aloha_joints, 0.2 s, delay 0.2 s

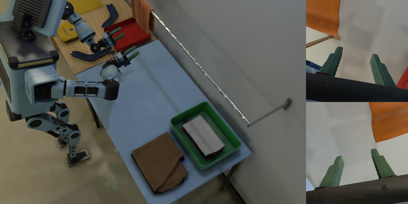R joints 91 26 -110 93 -40 -84 29, 638 -119 258, 96 -1 28, -28 0 96, 55. L joints 101 17 -125 90 -29 -89 38, 640 88 254, 96 -2 27, 27 1 -96, 55. Torso joints 467. Base. Camera 36 -1345 1730, 28 47 -84, 86 -52 -1
[1.760, 0.295, -2.176, 1.569, -0.512, -1.560, 0.657, 0.50, 1.591, 0.449, -1.920, 1.616, -0.706, -1.463, 0.509, 0.50, 0.467, 0.000, 0.000, 0.000]

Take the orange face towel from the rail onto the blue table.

[1.651, 0.177, -2.175, 1.187, -0.746, -1.596, 0.809, 0.48, 1.540, 0.319, -1.943, 1.250, -0.960, -1.515, 0.726, 0.47, 0.467, 0.000, 0.000, 0.000]
